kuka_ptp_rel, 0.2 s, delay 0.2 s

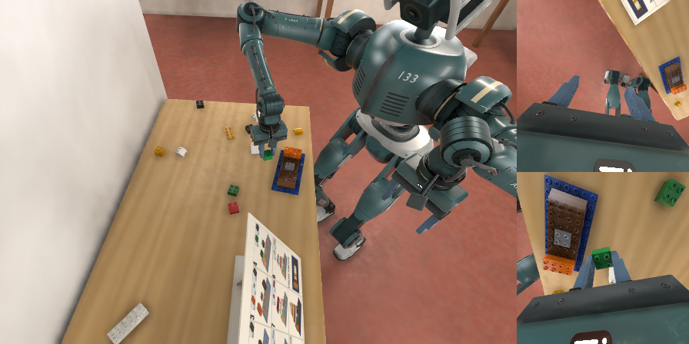R joints 103 39 -119 116 90 -67 1, 394 -147 84, 1 0 -100, 96 -27 1, 30. L joints 103 69 -74 118 108 -111 53, 357 298 303, 0 -1 -100, -1 -100 1, 82. Torso joints 325. Base. Camera 782 373 815, -34 -51 -79, -84 54 2

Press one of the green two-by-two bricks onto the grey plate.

R: PTP_REL {A1 -0.56, A2 -2.06, A3 0.37, A4 4.11, A5 -2.12, A6 -0.04, A7 16.17}
R: GRIP(0.4)
L: PTP_REL {A1 -0.08, A2 0.02, A3 -0.05, A4 0.08, A5 -0.08, A6 0.10, A7 0.01}
SET_torso({t1 0.8})
